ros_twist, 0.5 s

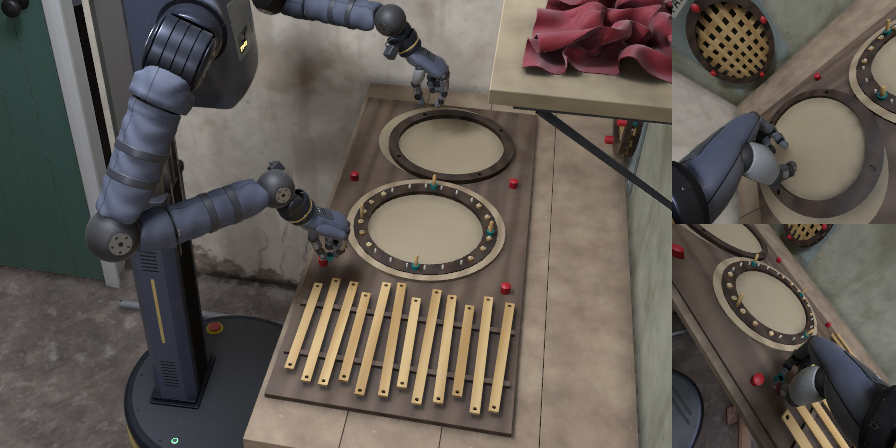R 305 -143 61, 0 0 -100, 92 38 0, 2, tips 15 35 124, 16 60 125, 7 44 64, -10 41 57, -22 41 52. L 468 362 125, 0 0 -100, -100 6 0, 12, tips 15 -28 124, 15 -66 126, 6 -44 74, -10 -40 66, -21 -39 60. Base. Camera 541 -1525 1285, -12 76 -63, 99 15 -1

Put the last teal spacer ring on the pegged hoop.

right_twist: {linear: {x: 0.053, y: 0.204, z: 0.041}, angular: {x: 0.00, y: 0.00, z: 0.10}}
right_gripper: {position: 0.000}
right_thumb: {thumb_x: 0.000, thumb_y: 0.000, thumb_z: 0.000}
right_index: {index_x: 0.000, index_y: 0.000, index_z: 0.000}
right_middle: {middle_x: 0.000, middle_y: 0.002, middle_z: -0.001}
right_ring: {ring_x: -0.002, ring_y: 0.003, ring_z: -0.004}
right_little: {little_x: -0.001, little_y: 0.002, little_z: -0.001}
left_twist: {linear: {x: 0.000, y: 0.000, z: 0.000}, angular: {x: 0.00, y: 0.00, z: 0.00}}
left_gripper: {position: 0.012}
left_thumb: {thumb_x: 0.000, thumb_y: 0.000, thumb_z: 0.000}
left_index: {index_x: 0.000, index_y: 0.000, index_z: 0.000}
left_middle: {middle_x: 0.000, middle_y: 0.000, middle_z: 0.000}
left_ring: {ring_x: 0.000, ring_y: 0.000, ring_z: 0.000}
left_little: {little_x: 0.000, little_y: 0.000, little_z: 0.000}
cmd_vel: {linear: {x: 0.000, y: 0.000}, angular: {z: 0.000}}
